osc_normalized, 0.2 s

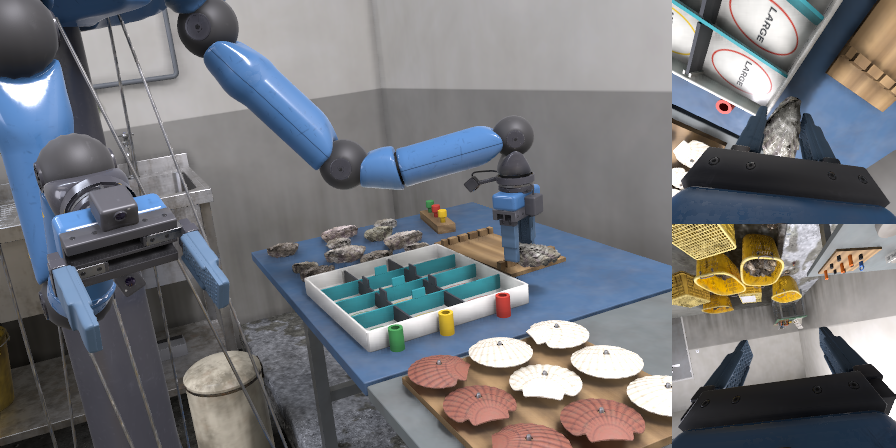R 459 -452 327, 77 -47 -43, 52 85 0, 94. L 606 363 92, 0 1 -100, 37 93 1, 46. Base. Camera 800 -798 501, -43 86 -26, 90 41 -13

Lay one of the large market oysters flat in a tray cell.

[0.000, 0.000, 0.000, 0.000, 0.000, 0.000, -1.00, -0.101, -0.105, -0.028, -0.003, -0.003, 0.537, 0.08, 0.000, 0.000, 0.000]
